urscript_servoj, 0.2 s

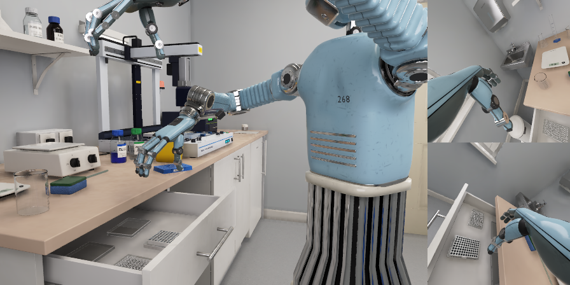R joints 8 78 -9 129 59 -56 25, 448 -265 212, -9 -7 -99, 93 36 -11, 104, tips 23 57 128, 25 177 114, 6 177 114, -12 174 111, -29 167 91. L joints 114 34 -70 83 -113 88 -106, 593 -79 502, 0 0 -100, -100 0 0, 108, tips 16 -23 126, 25 -155 127, 6 -155 127, -11 -156 122, -28 -156 103. Torso joints 426. Camera 734 591 392, -44 -89 -12, -89 45 0
servoj([0.1411, 1.3629, -0.1561, 2.2462, 1.0346, -0.9687, 0.4338]) # right
rq_move(11) # right
set_thumb([0.023, 0.057, 0.128]) # right
set_index([0.025, 0.177, 0.114]) # right
set_middle([0.006, 0.177, 0.114]) # right
set_ring([-0.012, 0.174, 0.111]) # right
set_little([-0.029, 0.167, 0.091]) # right
servoj([1.9970, 0.5949, -1.2216, 1.4551, -1.9772, 1.5283, -1.8542]) # left
rq_move(0) # left
set_thumb([0.016, -0.023, 0.126]) # left
set_index([0.025, -0.155, 0.127]) # left
set_middle([0.006, -0.155, 0.127]) # left
set_ring([-0.011, -0.156, 0.122]) # left
set_little([-0.028, -0.156, 0.103]) # left
set_torso([0.426])

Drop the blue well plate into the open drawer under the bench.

servoj([0.1821, 1.3849, -0.0982, 2.3255, 0.9850, -1.1184, 0.6652]) # right
rq_move(12) # right
set_thumb([0.023, 0.058, 0.128]) # right
set_middle([0.006, 0.176, 0.114]) # right
servoj([1.9973, 0.5955, -1.2215, 1.4566, -1.9776, 1.5286, -1.8533]) # left
